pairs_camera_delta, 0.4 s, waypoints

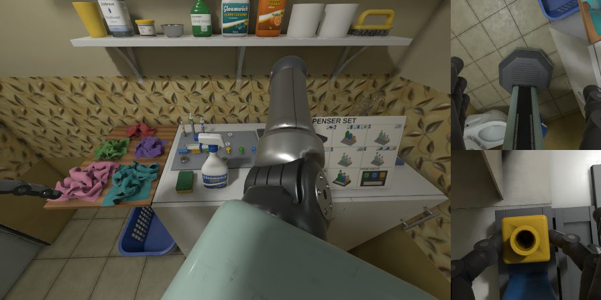R 314 -51 767, 1 98 21, -100 2 -4, 44, tips 0 -32 145, 23 78 145, 0 30 146, -23 78 145. L -392 133 259, 0 74 68, 49 -59 64, 126, tips 0 76 145, 23 -74 147, 0 -74 147, -23 -74 147. Base. Head -61 42. Camera 1406, 0 -74 -68

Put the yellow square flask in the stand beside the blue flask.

R: position x=+0 y=+0 z=+0 rotation rx=-0.1 ry=-0.1 rz=+0.1 grip=+1 thumb thumb_x=+0 thumb_y=-1 thumb_z=+0 index index_x=+0 index_y=+0 index_z=+0 middle middle_x=+0 middle_y=+1 middle_z=+0 ring ring_x=+0 ring_y=+0 ring_z=+0 | L: position x=+0 y=+0 z=+1 rotation rx=+0.0 ry=+0.0 rz=+0.1 | base forward=+0 left=+0 turn_left=+0.0
